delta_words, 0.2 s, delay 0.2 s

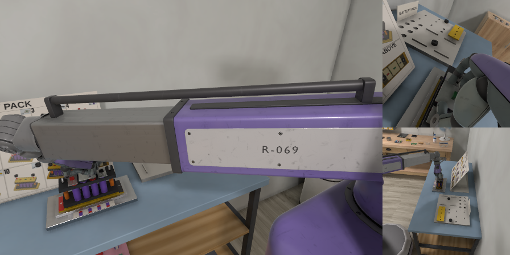R -306 404 549, -12 96 25, 88 -2 47, 16, tips 17 22 105, 17 73 105, 7 34 77, -8 30 69, -18 31 62. Base. Camera 1317, 0 42 91, 100 0 0

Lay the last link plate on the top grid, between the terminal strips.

R down 6 near 1 tipnear 1 ccw 1 close 15t500504499i501496499m500500500r500500498l501500500 B500500500
